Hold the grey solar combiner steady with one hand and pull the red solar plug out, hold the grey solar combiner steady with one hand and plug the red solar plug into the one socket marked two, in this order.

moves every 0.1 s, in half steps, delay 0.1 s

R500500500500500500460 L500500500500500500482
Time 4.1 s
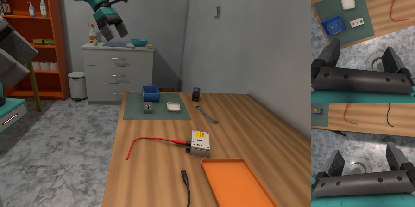C524 R447523335556577530536510407094 L464522461552584484464505407094

R508506506500500503460 L509504497500502497500
R520514517500502506460 L523512492501504493500
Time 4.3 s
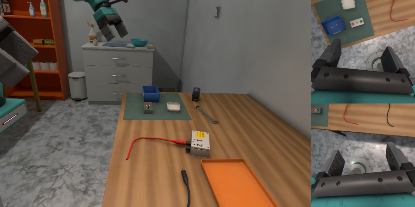C524 R448523336556577530536510407085 L465522461553583484463506407081

R538526530500502508460 L544524482503510489500
R552534542500504511460 L560532475503514483500
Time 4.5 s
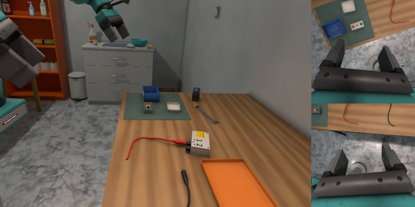C524 R451526339554579530535511407067 L469524459556581483460508409076

R563544550498506516461 L570540468500518480500
R569548556498508516500 L575544463496524479500
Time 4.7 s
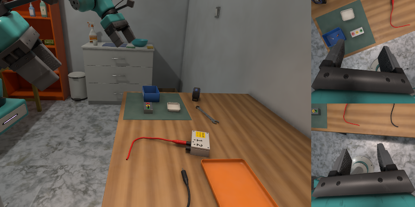C524 R458531344550582528532513406049 L477528456560577480455512411076

R565546552498508513500 L573542463493524482500
R548534537499506507500 L554530472494520489500
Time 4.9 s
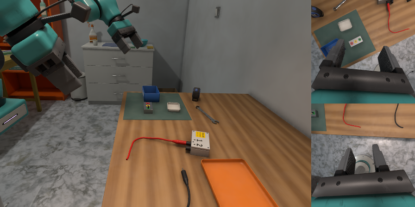C524 R464535349547584527529514405036 L483532452562574474450513415076

R535526527499506504500 L536522479494516494500
R529522524499504504500 L528518483493514496500
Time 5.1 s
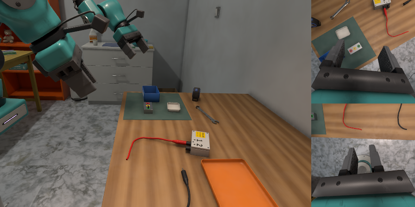C524 R469539353545586525526514404028 L489536449563571468444514418076

R531522523499504504500 L530518485493514496500
R539528529500506506500 L540522481492518494500
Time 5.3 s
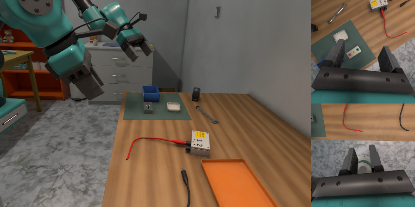C524 R472541356544587524525514404028 L491537447562569464441513421076

R558540544499510507500 L555534471489526494500
R569552553494512508500 L564542465489530494500
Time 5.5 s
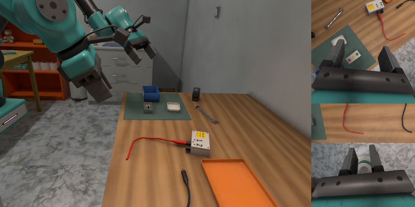C524 R477544359542588523522514403028 L496540445561567458435512425076

R574554553494514506500 L563544464489532497500
R573554552494514503500 L560544464490534498500
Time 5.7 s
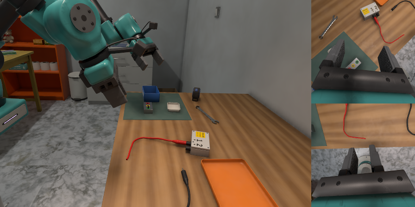C524 R486551366541590517515512402028 L505546440555564446425510435076

R574556553493514501500 L561546465489536500500
R573556552493516501500 L558546465490536501500
